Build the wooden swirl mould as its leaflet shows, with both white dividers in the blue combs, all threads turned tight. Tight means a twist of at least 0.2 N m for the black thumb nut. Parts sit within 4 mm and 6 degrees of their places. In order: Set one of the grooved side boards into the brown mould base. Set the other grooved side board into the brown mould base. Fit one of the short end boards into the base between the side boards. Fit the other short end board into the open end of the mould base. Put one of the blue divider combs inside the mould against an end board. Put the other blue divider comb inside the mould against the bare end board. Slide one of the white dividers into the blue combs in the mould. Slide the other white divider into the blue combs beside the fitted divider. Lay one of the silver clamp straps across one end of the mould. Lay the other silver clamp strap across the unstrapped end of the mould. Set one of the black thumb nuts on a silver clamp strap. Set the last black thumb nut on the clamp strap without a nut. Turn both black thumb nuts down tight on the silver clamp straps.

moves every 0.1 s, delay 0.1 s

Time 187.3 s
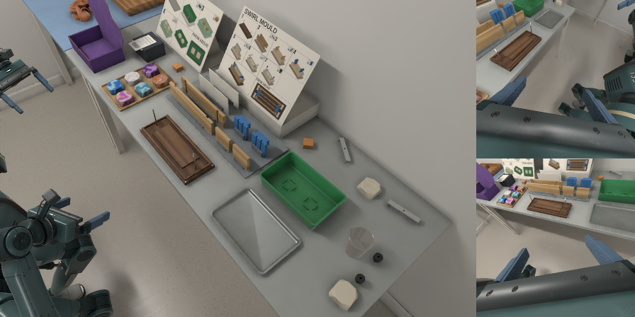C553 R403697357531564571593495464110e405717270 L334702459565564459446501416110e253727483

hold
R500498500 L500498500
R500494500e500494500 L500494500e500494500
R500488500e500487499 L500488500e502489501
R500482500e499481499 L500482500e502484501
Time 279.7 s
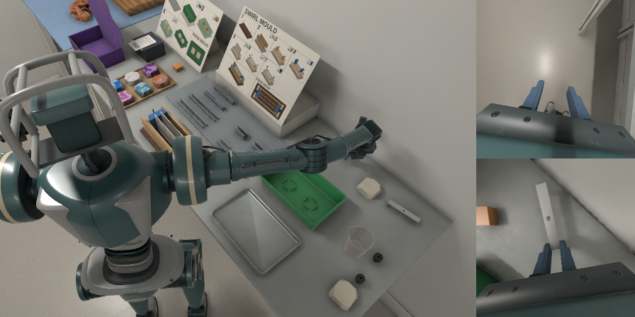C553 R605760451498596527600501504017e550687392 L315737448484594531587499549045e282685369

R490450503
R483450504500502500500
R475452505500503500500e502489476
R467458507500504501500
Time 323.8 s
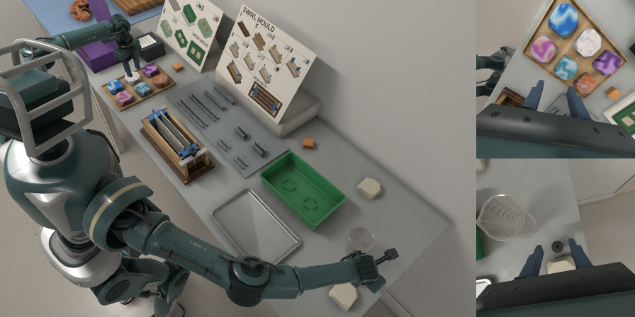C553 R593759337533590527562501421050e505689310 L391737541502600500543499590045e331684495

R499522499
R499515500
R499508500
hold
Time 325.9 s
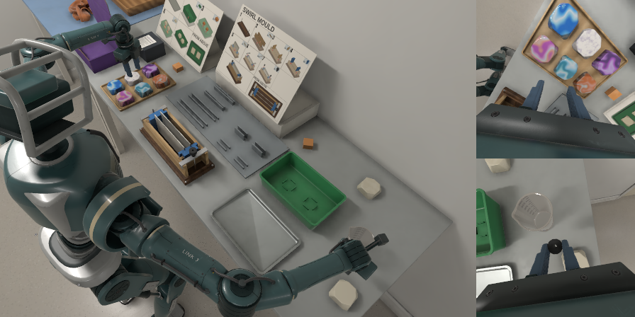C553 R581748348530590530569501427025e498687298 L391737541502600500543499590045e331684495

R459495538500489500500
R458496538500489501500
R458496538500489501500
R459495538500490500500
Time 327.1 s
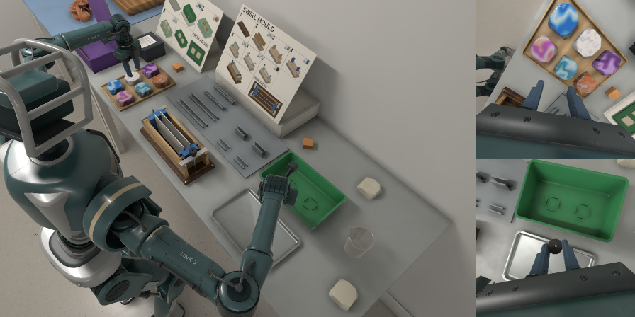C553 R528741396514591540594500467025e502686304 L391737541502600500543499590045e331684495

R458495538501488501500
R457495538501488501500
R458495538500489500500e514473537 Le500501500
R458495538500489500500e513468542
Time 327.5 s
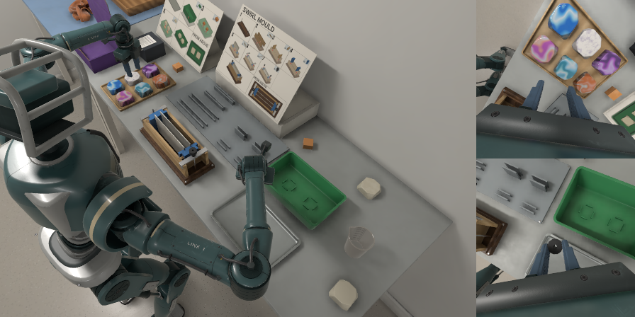C553 R510739412506591542599501484025e508682317 L391737541502600500543499590045e331684495

R457494539500488500500e511475545
R456496538500488500500e508485547
R458494537501489500500
R458494537501489501500
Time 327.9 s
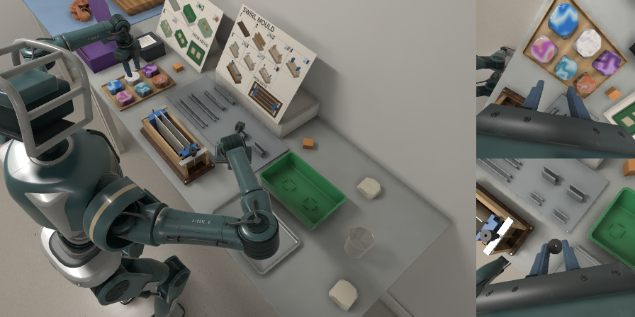C553 R492737428500591542600500501025e512673337 L391737541502600500543499590045e331684495

R457495537501489501500
R457495537500489500500
R458495537500489500500e492490550
R458495537501489500500
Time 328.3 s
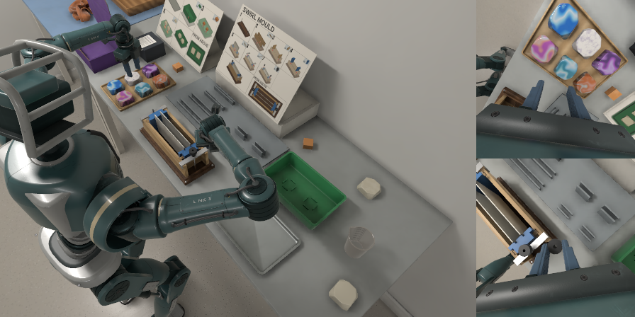C553 R474735444493591541599500517025e510670359 L391737541502600500543499590045e331684495

R458494537501489500500
R458495536500489501500
R458495536500489501500
R458495536501489500500
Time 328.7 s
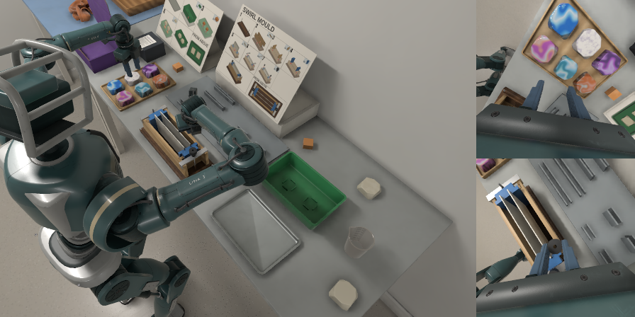C553 R456733460486591539594500533025e503670380 L391737541502600500543499590045e331684495

R458495536501489500500e473500542
R458494536501490500500
R458494536501490500500
R458495536500490500500
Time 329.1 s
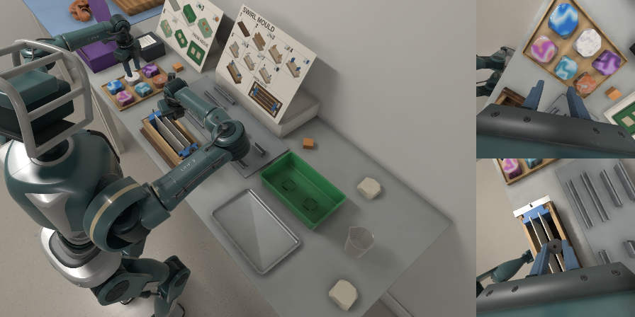C553 R438730476481591537588499548025e490671398 L391737541502600500543499590045e331684495

R459495536500490500500
R462501532500491500500
R468512527501493500500
R478518519501495500500
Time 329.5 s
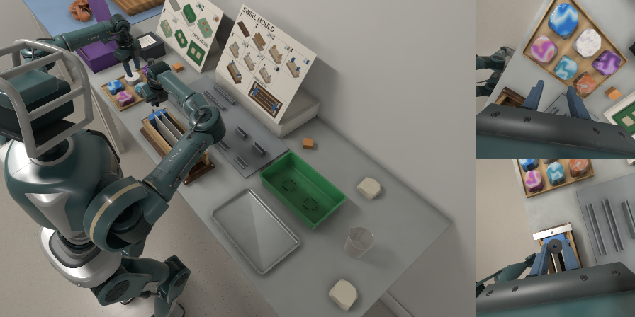C553 R421730490476591533580500560025e474676411 L391737541502600500543499590045e331684495

R491518510
R499513503
R501506500
hold
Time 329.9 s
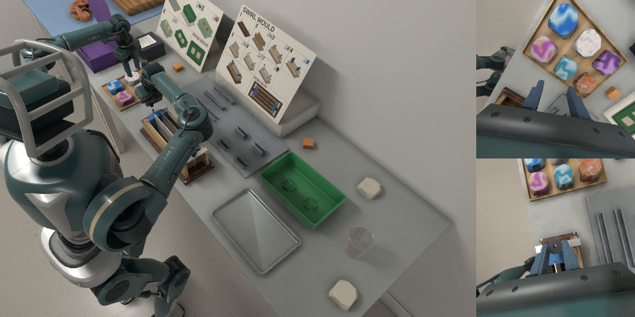C553 R417736494475591533578499562025e470680413 L391737541502600500543499590045e331684495

hold
R501502499
R501505499499500500500
R501508499
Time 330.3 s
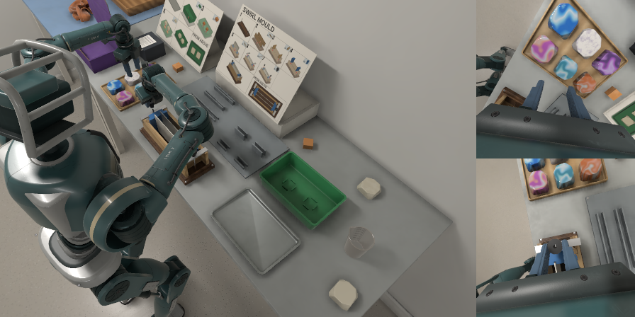C553 R417737494475591533578499562025e470680413 L391737541502600500543499590045e331684495

R501509499
R500509499500501500500
R500508500
R500507500
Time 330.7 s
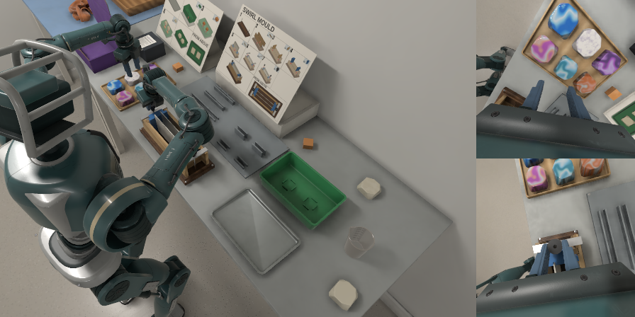C553 R417741494475591533579500562025e470682414 L391737541502600500543499590045e331684495

R500506500
R500504500
hold
hold
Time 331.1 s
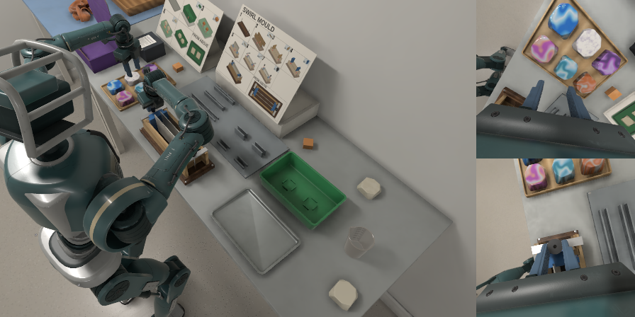C553 R417742494475591533579500561025e470683414 L391737541502600500543499590045e331684495

R500502499500500500512
hold
hold
hold
R500499500
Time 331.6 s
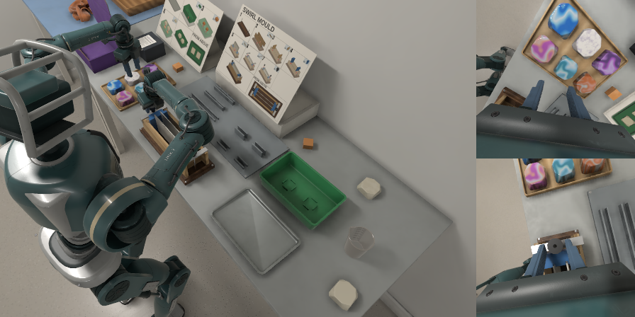C553 R417743494475591533579500561037e471683413 L391737541502600500543499590045e331684495

R500494500
R501485500500499500500
R504473496500495499500
R507466491501489498508
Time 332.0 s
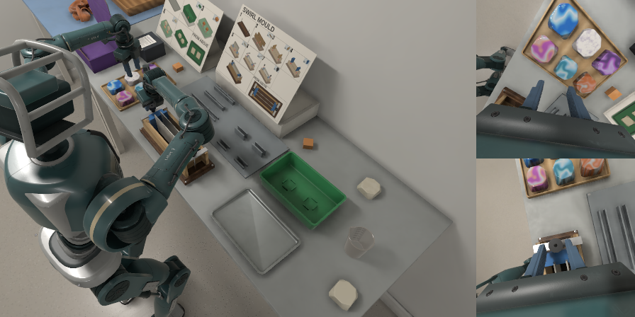C553 R418737493474591532577499564037e472680413 L391737541502600500543499590045e331684495

R512474483503480496500
R517487477503473495500
R518495475503470494500
R517498477503469494500
